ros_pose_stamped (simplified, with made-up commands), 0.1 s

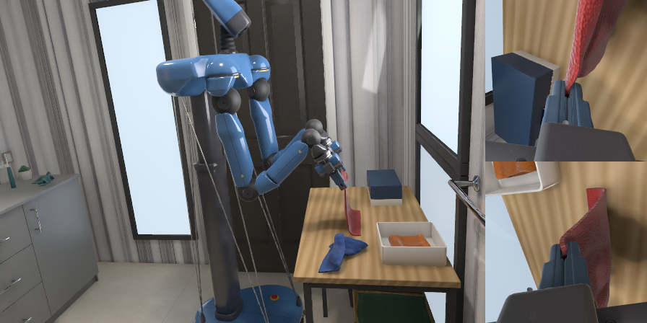R 493 -134 205, 50 5 -87, -86 -8 -50, 5. L 471 95 205, 50 5 -86, -86 -8 -50, 4. Base. Camera 639 -1604 712, -34 91 -25, 94 32 -11
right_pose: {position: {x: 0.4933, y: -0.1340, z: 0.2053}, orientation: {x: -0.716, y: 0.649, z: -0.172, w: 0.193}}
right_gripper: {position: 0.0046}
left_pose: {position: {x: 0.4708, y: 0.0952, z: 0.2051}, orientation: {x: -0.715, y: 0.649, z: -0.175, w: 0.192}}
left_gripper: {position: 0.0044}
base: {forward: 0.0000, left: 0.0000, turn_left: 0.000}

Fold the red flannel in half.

right_pose: {position: {x: 0.4669, y: -0.1365, z: 0.1873}, orientation: {x: -0.721, y: 0.653, z: -0.156, w: 0.173}}
right_gripper: {position: 0.0047}
left_pose: {position: {x: 0.4445, y: 0.0927, z: 0.1872}, orientation: {x: -0.721, y: 0.654, z: -0.156, w: 0.169}}
left_gripper: {position: 0.0042}
base: {forward: 0.0001, left: 0.0001, turn_left: 0.000}
